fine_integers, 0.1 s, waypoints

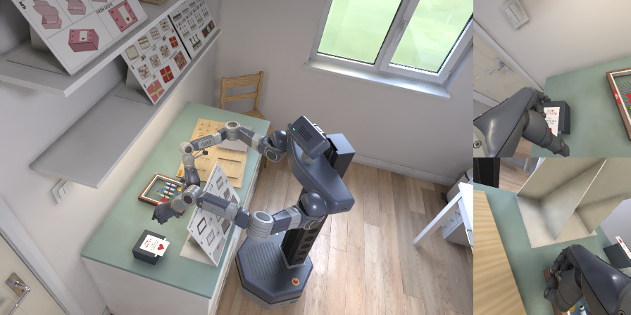R 513 -257 27, 2 -10 -99, -18 98 -10, 4, tips 17 33 106, 18 61 106, 7 43 74, -10 41 65, -21 39 58. L 693 40 201, 1 -14 -99, -100 8 -2, 64, tips 15 7 125, 15 -101 125, 6 -44 74, -9 -40 66, -21 -40 60. Base. Camera 694 877 1422, -24 -67 -70, -96 25 9
51324,-25728,2727,-2819,31118,-1618,428,1720,3276,10628,1821,6063,10646,669,4345,7442,-1005,4123,6475,-2147,3865,5841,69310,4049,20109,20692,-22370,1627,6406,1502,692,12458,1517,-10073,12534,626,-4355,7430,-950,-4029,6649,-2124,-3955,5963,0,0,0

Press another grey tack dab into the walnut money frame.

51319,-25727,1934,-2822,31131,-1556,454,1702,3252,10643,1795,6111,10757,666,4360,7475,-1010,4139,6495,-2154,3926,5935,69330,4066,20148,20665,-22307,1591,6354,1570,688,12433,1517,-9980,12532,627,-4365,7463,-950,-4030,6652,-2107,-3956,5974,21,57,3
